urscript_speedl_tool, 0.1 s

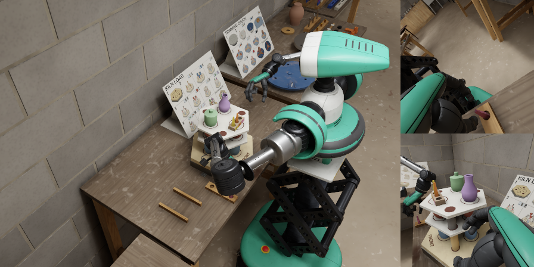R 261 1090 1396, -3 72 -69, -96 -21 -18, 48, tips 15 15 125, 24 79 125, 6 78 125, -10 40 66, -22 39 60. L 123 1233 988, 0 100 -1, -82 1 57, 26, tips 15 -27 124, 24 -67 125, 7 -68 126, -10 -40 66, -21 -40 59. Base. Camera 1322, -1 68 73, 100 1 0

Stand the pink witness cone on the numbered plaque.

speedl(in_tool([0.000, 0.000, 0.000, 0.00, 0.00, 0.00]), a=5) # right
rq_move(127) # right
set_thumb([0.000, 0.000, 0.000]) # right
set_index([0.000, 0.000, 0.000]) # right
set_middle([0.000, 0.000, 0.000]) # right
set_ring([0.000, 0.000, 0.000]) # right
set_little([0.000, 0.000, 0.000]) # right
speedl(in_tool([0.009, 0.000, 0.035, 0.00, 0.00, 0.00]), a=5) # left
rq_move(188) # left
set_thumb([0.000, 0.000, 0.000]) # left
set_index([0.000, 0.013, 0.000]) # left
set_middle([0.000, 0.011, 0.005]) # left
set_ring([0.000, 0.000, 0.000]) # left
set_little([0.000, 0.000, 0.000]) # left
set_base([0.000, 0.000, 0.00])
